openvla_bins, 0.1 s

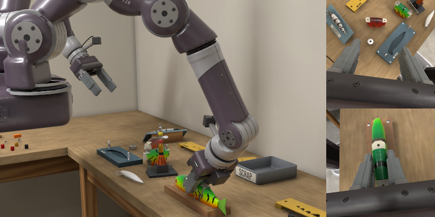R 77 175 1219, -33 59 74, 87 -11 48, 26. L -189 -64 1697, 63 75 -22, -50 18 -84, 71. Base. Camera 446, -3 -98 -18

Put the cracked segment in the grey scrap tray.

128 126 128 128 128 128 0 128 128 128 128 128 128 193 128 128 128
